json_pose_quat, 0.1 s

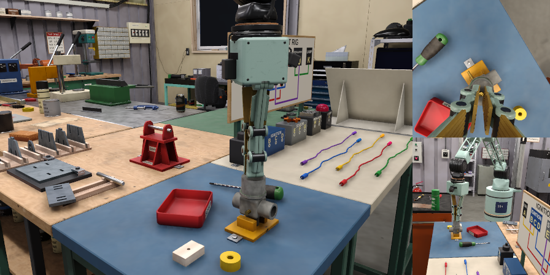R 814 -491 137, 0 0 -100, -65 -76 0, 7. Camera 273 -836 359, 73 63 -25, 65 -76 -1
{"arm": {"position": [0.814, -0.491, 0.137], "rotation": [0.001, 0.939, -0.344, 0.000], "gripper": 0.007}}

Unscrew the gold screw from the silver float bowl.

{"arm": {"position": [0.815, -0.492, 0.135], "rotation": [0.001, 0.937, -0.348, 0.000], "gripper": 0.016}}
